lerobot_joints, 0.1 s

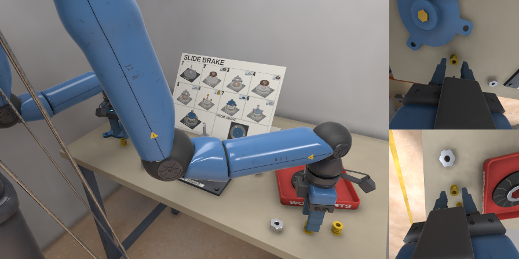R joints 41 7 87 0 -93 -161, 378 -479 45, 0 0 -100, 87 50 0, 38. L joints -2 -13 108 0 -95 14, 352 203 51, 0 0 -100, 20 -98 0, 38. Torso joints 830. Base. Camera -140 -574 586, 65 56 -52, 63 -77 -4
{"right_j1.pos": 41.5, "right_j2.pos": 6.6, "right_j3.pos": 86.6, "right_j4.pos": 0.1, "right_j5.pos": -93.0, "right_j6.pos": -161.2, "right_grip.pos": 40, "left_j1.pos": -2.4, "left_j2.pos": -13.3, "left_j3.pos": 108.5, "left_j4.pos": 0.3, "left_j5.pos": -95.1, "left_j6.pos": 13.8, "left_grip.pos": 40, "t1.pos": 830.2, "forward.pos": 0.0, "left.pos": 0.0, "turn_left.pos": 0.0}

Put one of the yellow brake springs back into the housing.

{"right_j1.pos": 41.5, "right_j2.pos": 6.8, "right_j3.pos": 83.2, "right_j4.pos": 0.1, "right_j5.pos": -89.8, "right_j6.pos": -161.3, "right_grip.pos": 40, "left_j1.pos": -2.4, "left_j2.pos": -13.3, "left_j3.pos": 108.5, "left_j4.pos": 0.3, "left_j5.pos": -95.1, "left_j6.pos": 13.9, "left_grip.pos": 40, "t1.pos": 830.2, "forward.pos": 0.1, "left.pos": 0.1, "turn_left.pos": 0.0}
